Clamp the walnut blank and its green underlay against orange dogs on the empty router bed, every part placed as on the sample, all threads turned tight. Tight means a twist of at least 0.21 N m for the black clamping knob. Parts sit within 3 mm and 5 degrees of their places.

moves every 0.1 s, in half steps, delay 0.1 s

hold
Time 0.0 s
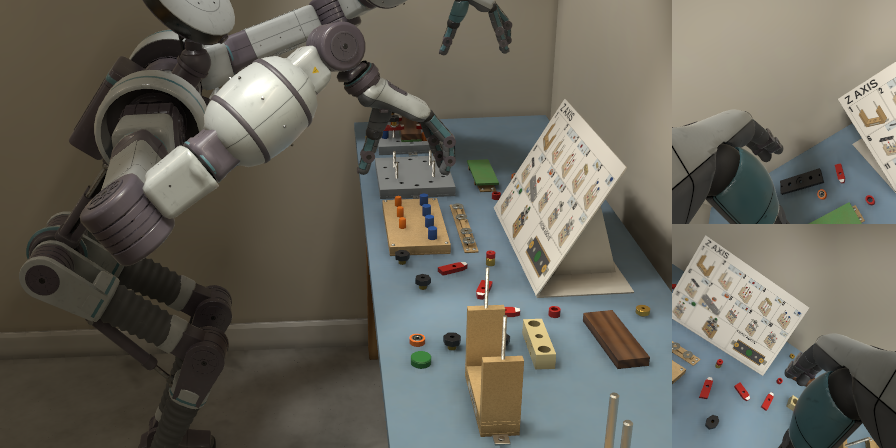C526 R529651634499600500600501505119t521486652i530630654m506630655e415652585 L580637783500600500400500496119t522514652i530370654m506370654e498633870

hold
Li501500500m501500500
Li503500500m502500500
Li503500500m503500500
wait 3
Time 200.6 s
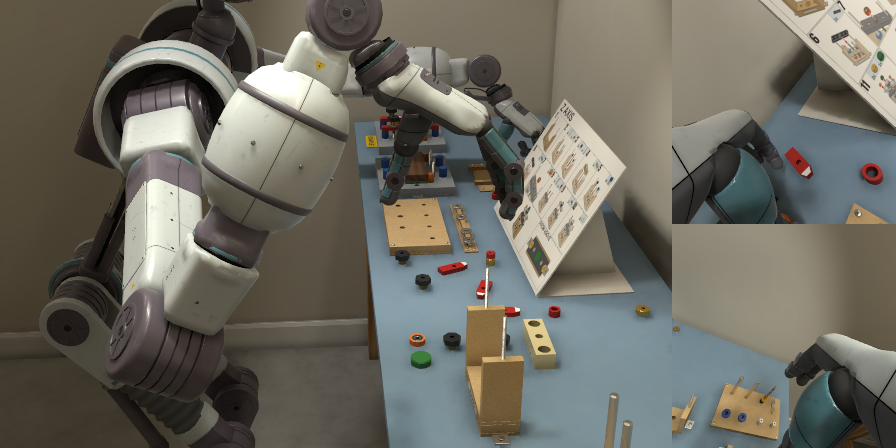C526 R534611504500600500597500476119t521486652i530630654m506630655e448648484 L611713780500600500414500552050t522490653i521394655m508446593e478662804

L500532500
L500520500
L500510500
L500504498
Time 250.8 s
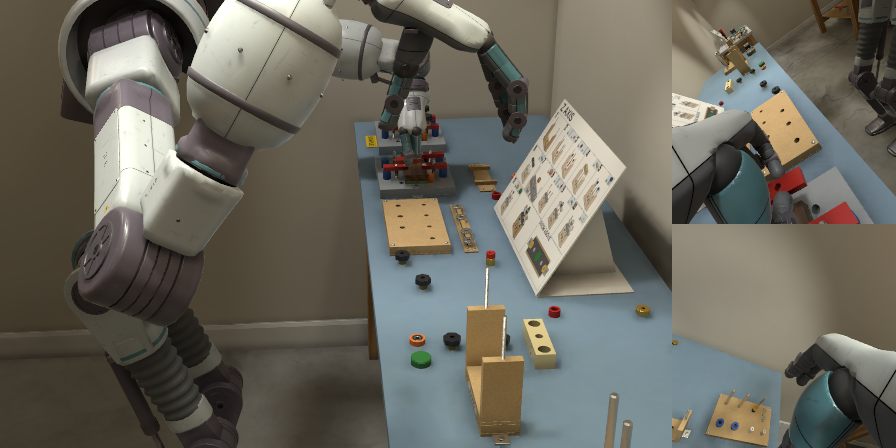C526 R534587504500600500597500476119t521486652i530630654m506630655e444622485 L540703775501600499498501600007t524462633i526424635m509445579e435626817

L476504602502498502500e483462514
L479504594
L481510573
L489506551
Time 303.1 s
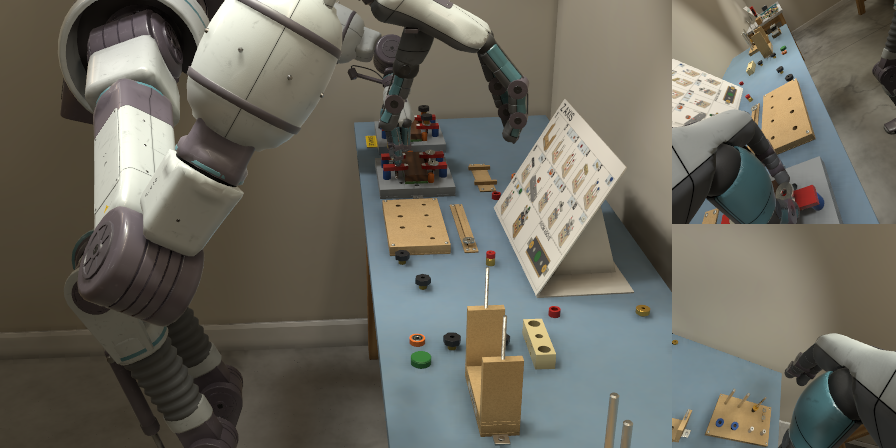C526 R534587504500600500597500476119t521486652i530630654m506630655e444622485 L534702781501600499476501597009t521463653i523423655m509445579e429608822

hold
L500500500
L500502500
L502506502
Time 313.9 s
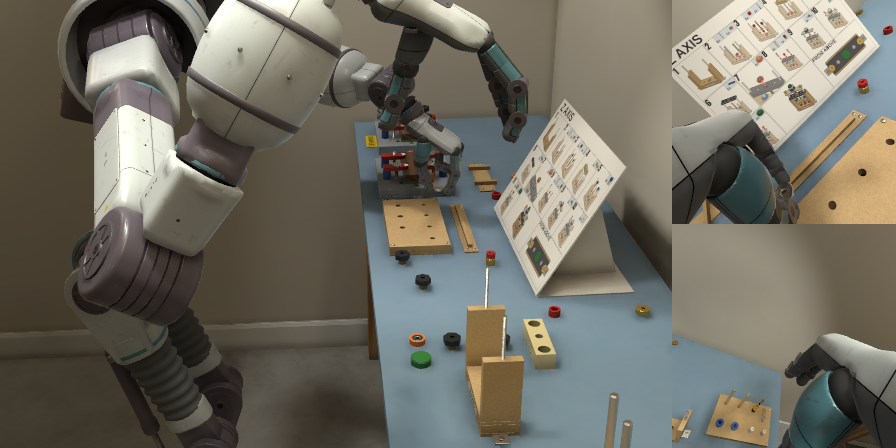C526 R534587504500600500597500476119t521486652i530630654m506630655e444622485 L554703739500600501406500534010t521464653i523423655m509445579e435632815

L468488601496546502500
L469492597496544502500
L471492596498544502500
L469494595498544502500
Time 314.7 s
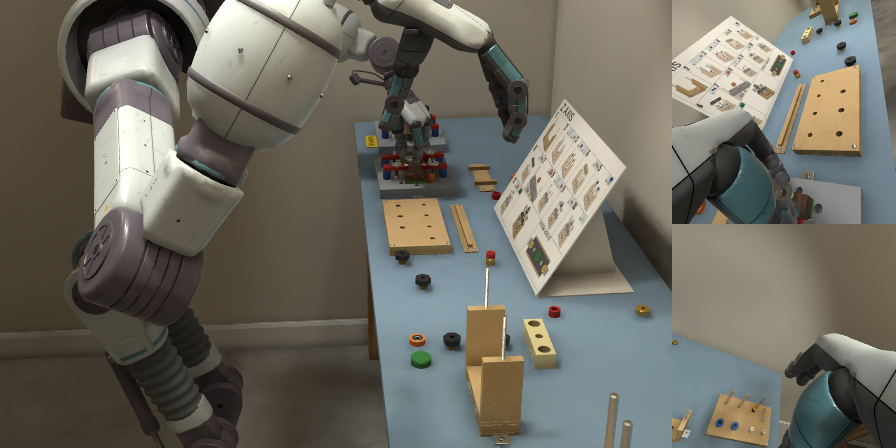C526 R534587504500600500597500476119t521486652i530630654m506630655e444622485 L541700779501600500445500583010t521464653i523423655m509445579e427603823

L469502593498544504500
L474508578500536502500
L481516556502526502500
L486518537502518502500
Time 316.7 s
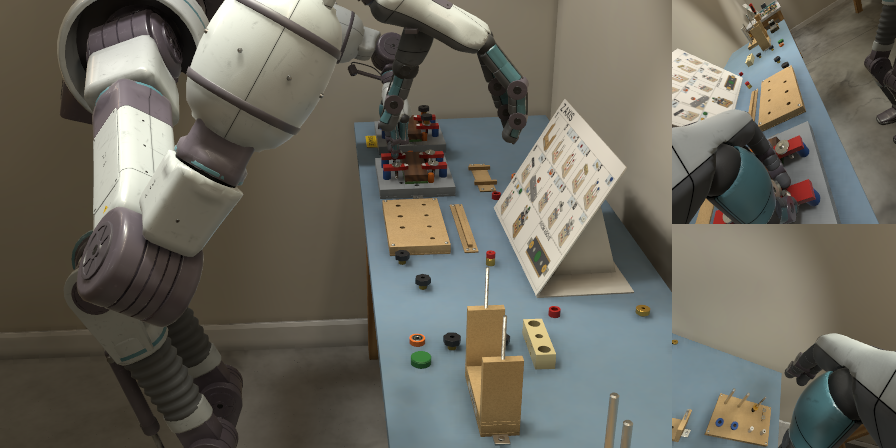C526 R534587504500600500597500476119t521486652i530630654m506630655e444622485 L534705800500600500476500597002t522459652i524428654m509445580e429611822

Lt500498500i500502500
Lm500500501
Lt500497499i500503499
L500500502t500496499i501504499m500500499
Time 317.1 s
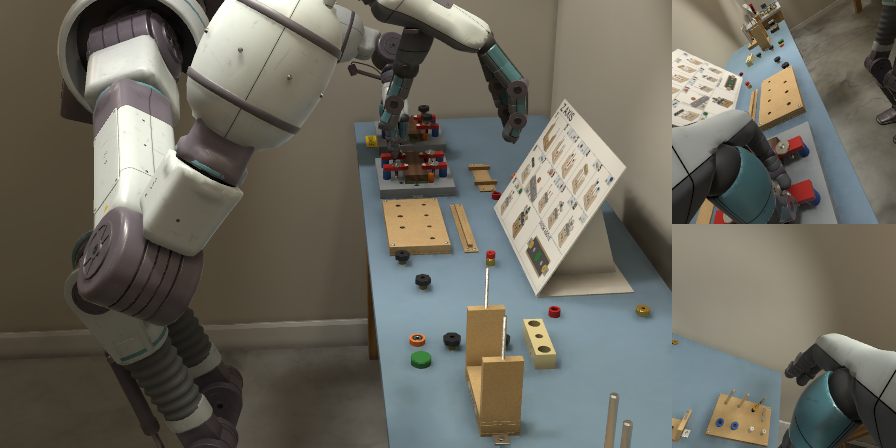C526 R534587504500600500597500476119t521486652i530630654m506630655e444622485 L534705800500600500476500597001t522458652i524429654m509445581e429611822

L500496502
L500492500m500499498
L500488500
L500484500t500502501i499500500
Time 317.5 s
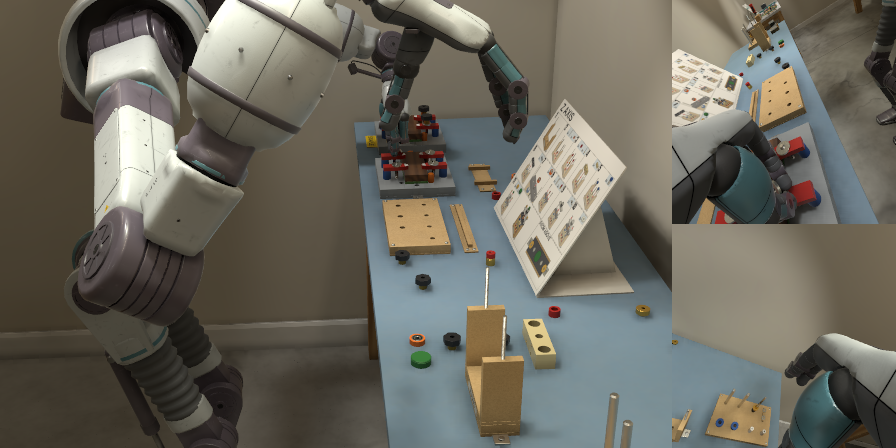C526 R534587504500600500597500476119t521486652i530630654m506630655e444622485 L534704800500600500476500597000t522455651i525432653m509444579e429610822

Li499498501m500501503
Lt500501501i500499501m500501504
Lt499502501i499496501m499501513
Lt500498501i500500501
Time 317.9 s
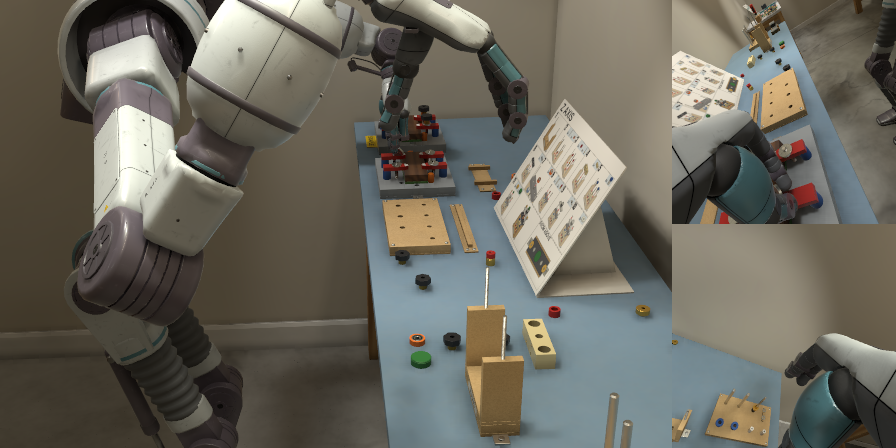C526 R534587504500600500597500476119t521486652i530630654m506630655e444622485 L534702800500600500476500597000t522457653i525430654m509446585e428609822

Lt500496501i500502501
Lt500495500i501504500m500500502
Lt500494500i501506500
Lt500495500
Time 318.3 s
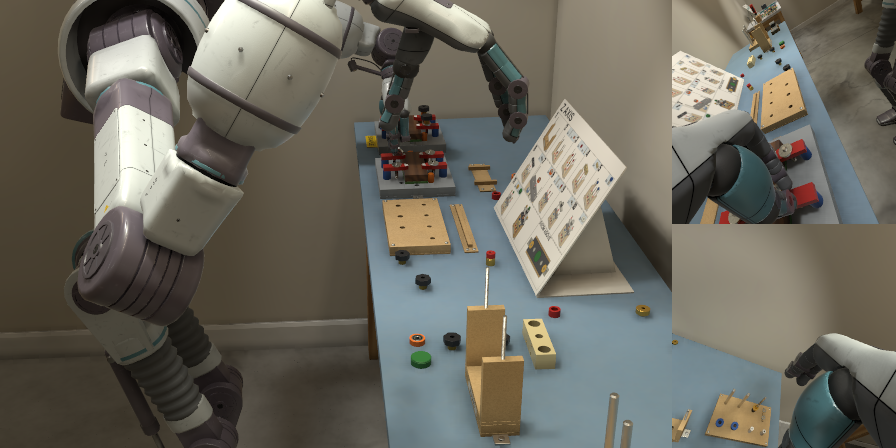C526 R534587504500600500597500476119t521486652i530630654m506630655e444622485 L534702800500600500476500597000t522453653i525432656m508446593e428609822

Lt500503500i499496500
Lt500508500i499490501
Lt500511499i499489500
Lt500512500i498485500
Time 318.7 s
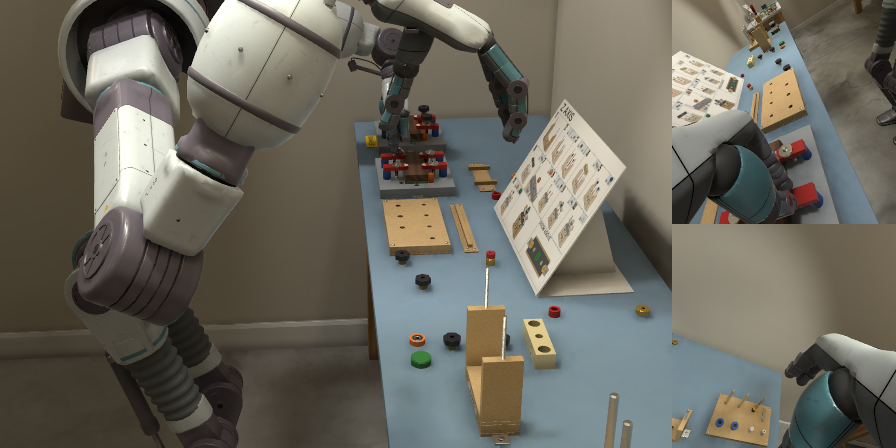C526 R534587504500600500597500476119t521486652i530630654m506630655e444622485 L534702800500600500476500597002t522459653i524428657m508446593e428609822

Lt500510500i498486499
Li499491499
hold
hold
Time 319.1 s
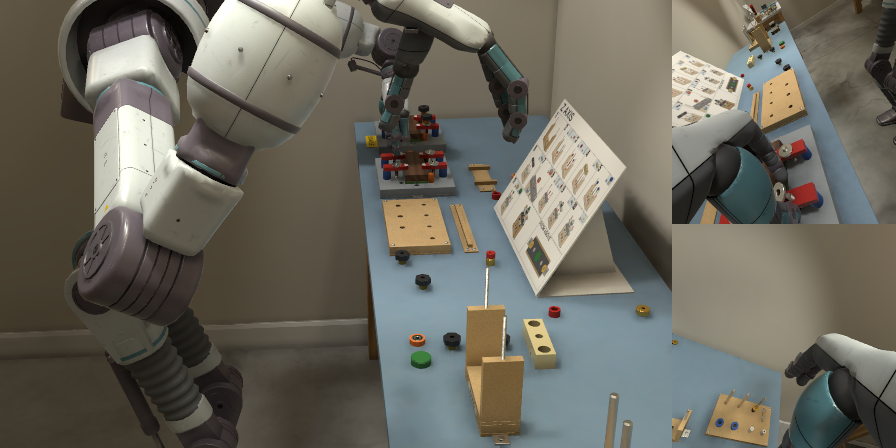C526 R534587504500600500597500476119t521486652i530630654m506630655e444622485 L534702800500600500476500597017t521468653i523416655m508446593e428609822

hold
hold
hold
hold
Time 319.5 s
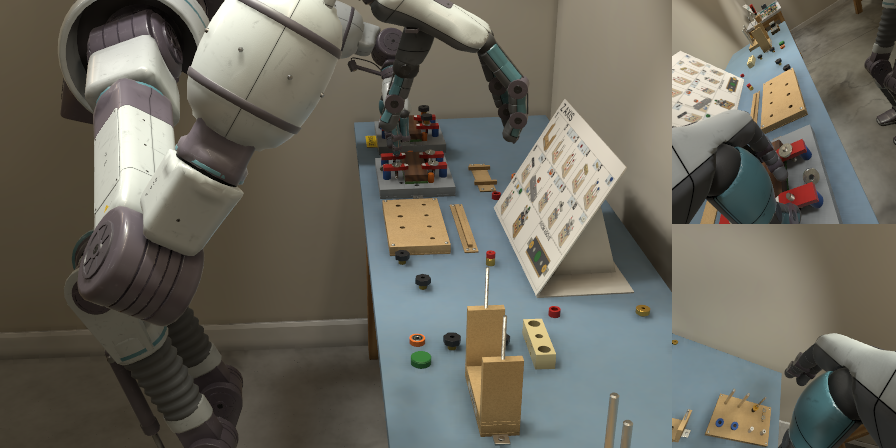C526 R534587504500600500597500476119t521486652i530630654m506630655e444622485 L534702800500600500476500597018t521468653i523415655m508446593e428609822

hold
hold
hold
hold
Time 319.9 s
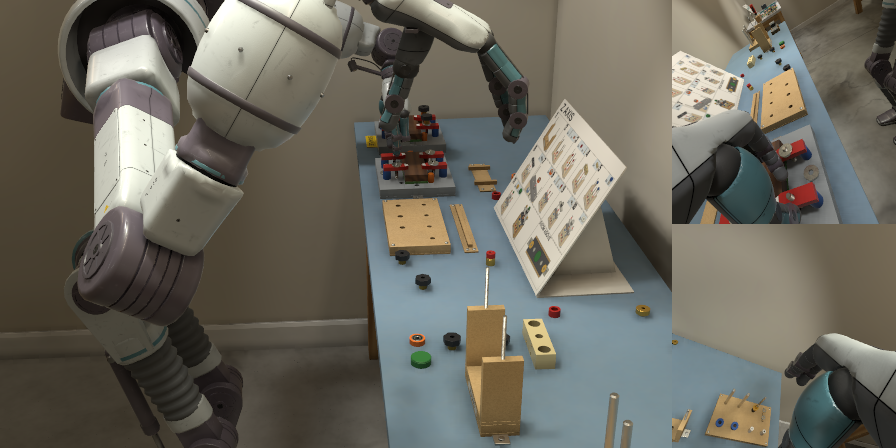C526 R534587504500600500597500476119t521486652i530630654m506630655e444622485 L534702800500600500476500597018t521468653i523415655m508446593e428609822

L500498500
L500494500
L500490500
L502484500
L506480501
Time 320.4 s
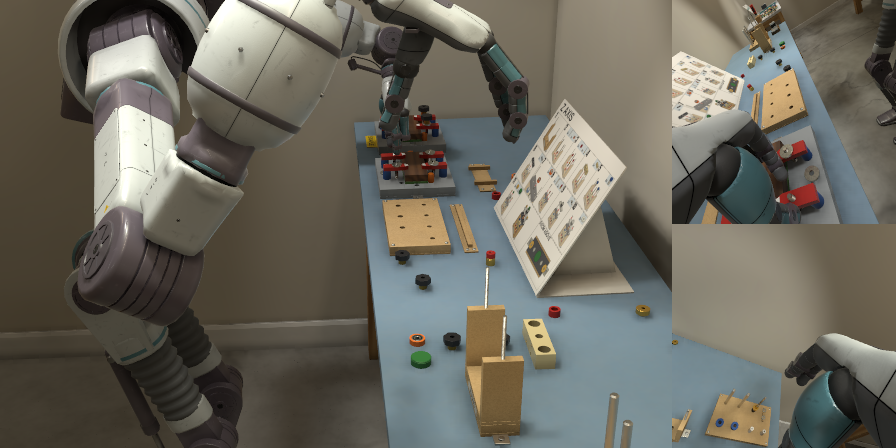C526 R534587504500600500597500476119t521486652i530630654m506630655e444622485 L534701800500600500476500597018t521468653i523415655m508446593e428608822

L508476501
L508478499
L508484501
L506492501
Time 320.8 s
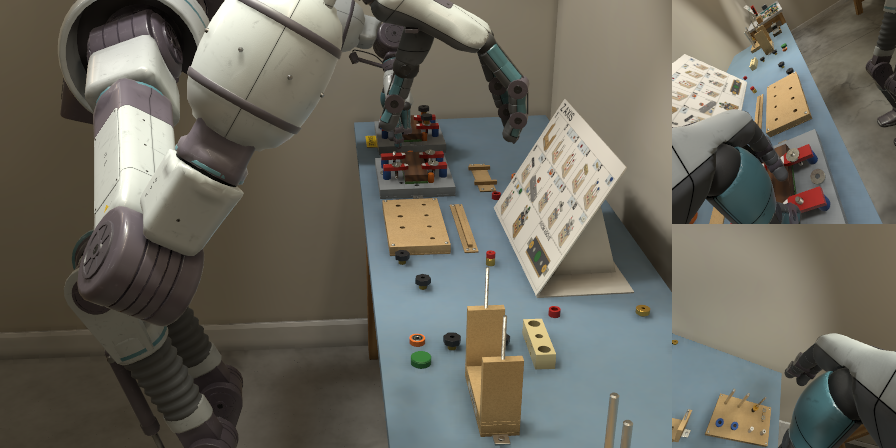C526 R534587504500600500597500476119t521486652i530630654m506630655e444622485 L535696800500600500476500597018t521468653i523415655m508446593e429607823

hold
L500498500
hold
hold
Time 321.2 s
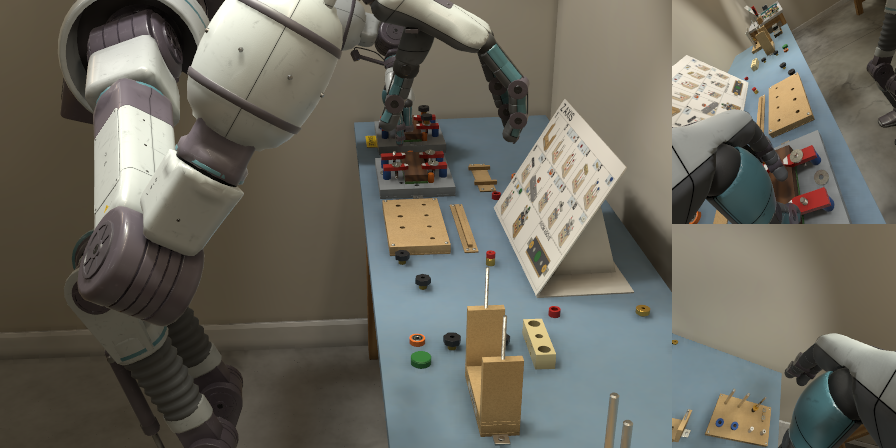C526 R534587504500600500597500476119t521486652i530630654m506630655e444622485 L536696800500600500476500597018t521468653i523415655m508446593e429607823

hold
Le496516498
Le492530495
L500502500e491540493
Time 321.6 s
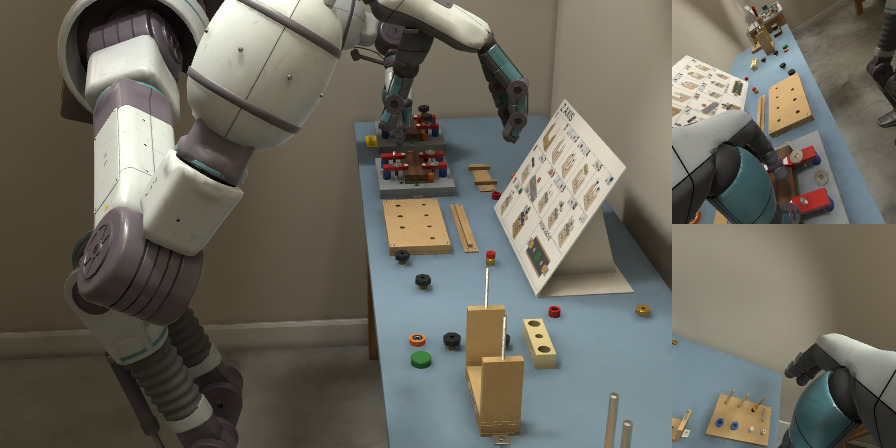C526 R534587504500600500597500476119t521486652i530630654m506630655e444622485 L536695800500600500476500597018t521468653i523415655m508446593e428610822

Le491542493
Le489546491
Le489552489
Le489558485
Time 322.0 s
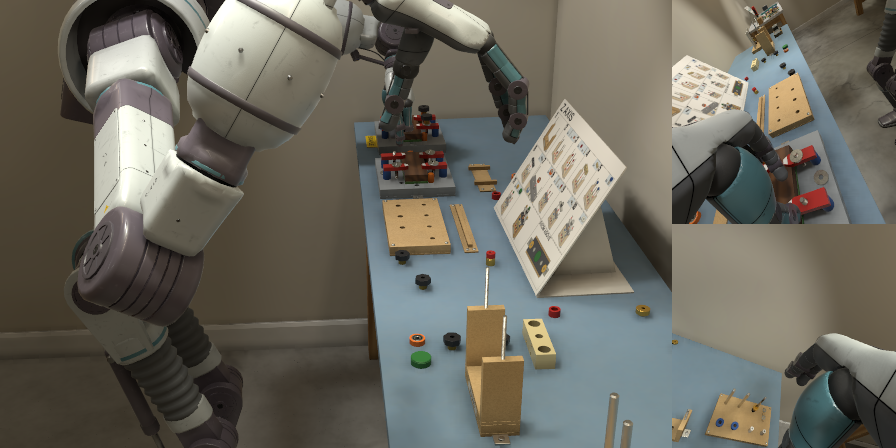C526 R534587504500600500597500476119t521486652i530630654m506630655e444622485 L536696800500600500476500597018t521468653i523415655m508446593e426619820

Le492564481
L500500500
Le499518494
hold
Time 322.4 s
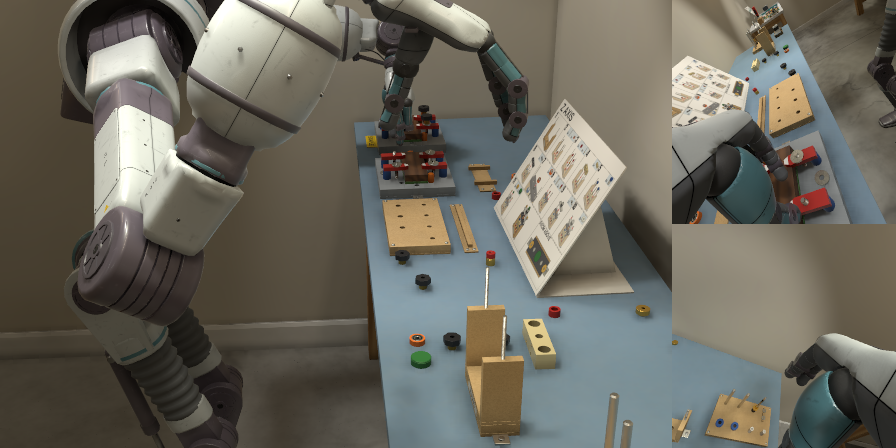C526 R534587504500600500597500476119t521486652i530630654m506630655e444622485 L536696800500600500476500597018t521468653i523415655m508446593e424628818

hold
hold
hold
Lt500502500i499497500
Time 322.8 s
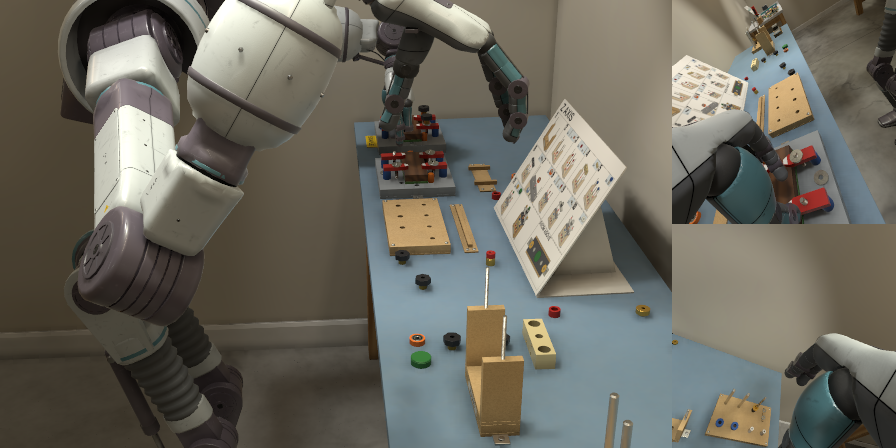C526 R534587504500600500597500476119t521486652i530630654m506630655e444622485 L536696800500600500476500597018t521468653i523415655m508446593e425628818

Lt499512502i498485502
Lt500524502i498470501
Lt500536500i499467499
Lt501529498i500473496
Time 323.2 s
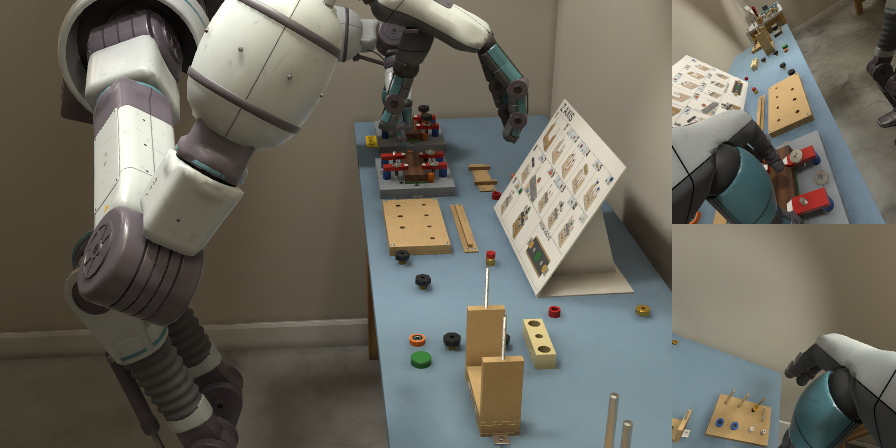C526 R534587504500600500597500476119t521486652i530630654m506630655e444622485 L536696800500600500476500597057t521493656i521386656m508446593e425628818

Lt500521496i501485496
hold
hold
hold
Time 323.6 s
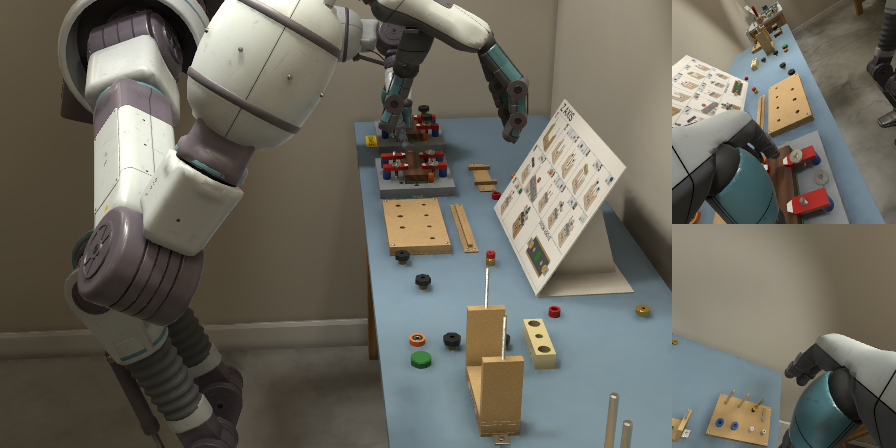C526 R534587504500600500597500476119t521486652i530630654m506630655e444622485 L536696800500600500476500597082t521513652i522376654m508446593e425628818

hold
hold
L496498498500490500500t500492502i499502500
L492498495500478500500t500488502i499506500
L487498491500466500500t500487501i499508500e450508497
